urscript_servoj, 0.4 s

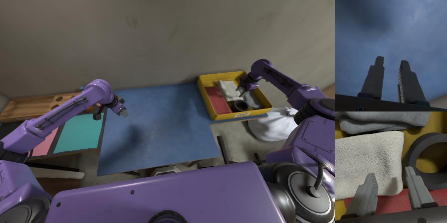R joints 90 65 75 59 -60 -85 -70, 559 -570 96, 8 -6 -100, -100 0 -8, 44. L joints 66 57 110 116 -70 -103 39, 473 185 140, 11 -13 -99, 76 65 0, 25. Torso joints 790. Base. Head -8 58. Camera 118 -10 671, 53 -7 -85, -14 -99 0
servoj([1.5692, 1.1260, 1.3003, 1.0380, -1.0514, -1.4853, -1.2273]) # right
rq_move(135) # right
servoj([1.1547, 0.9919, 1.9209, 2.0225, -1.2287, -1.8034, 0.6767]) # left
rq_move(188) # left
set_torso([0.790])
set_base([0.000, 0.000, 0.0000])
set_head([-0.1405, 1.0107])

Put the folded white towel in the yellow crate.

servoj([1.7819, 1.2478, 1.3260, 1.0685, -0.8655, -1.8631, -1.0610]) # right
servoj([1.1538, 0.9917, 1.9205, 2.0230, -1.2308, -1.8024, 0.6769]) # left
